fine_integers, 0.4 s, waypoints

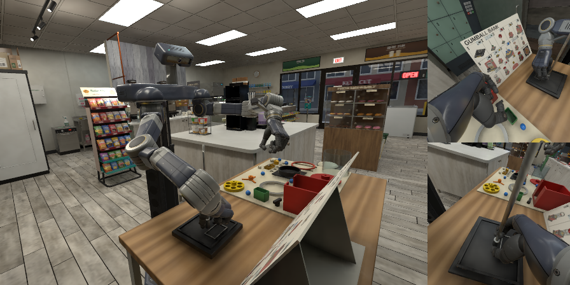R 477 -400 942, -41 10 -91, 25 97 -1, 25, tips 15 28 124, 24 66 125, 7 70 127, -10 40 66, -21 39 59. L 584 -134 1104, -29 -30 -91, -76 65 3, 13, tips 17 -27 106, 18 -67 107, 6 -44 74, -10 -40 66, -21 -39 60. Base. Camera 769 -852 1314, -49 84 -22, 87 49 -4
47655,-39973,94198,-3431,-26897,-661,2547,1474,2764,12408,2373,6617,12495,694,7005,12680,-975,4030,6573,-2107,3924,5937,58379,-13360,110366,11545,-24720,2111,1324,1717,-2692,10618,1753,-6657,10741,637,-4376,7378,-976,-4027,6594,-2135,-3931,5969,0,0,0

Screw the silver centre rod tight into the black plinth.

47620,-39876,94311,-3415,-26782,-683,1735,1473,3160,12507,2373,6217,12595,616,6111,12550,-981,4049,6574,-2073,3925,5913,58383,-13378,110364,11542,-24726,2113,1326,1779,-2613,10692,1750,-6651,10733,636,-4393,7348,-984,-4070,6535,-2116,-3933,5973,-1,-14,-1
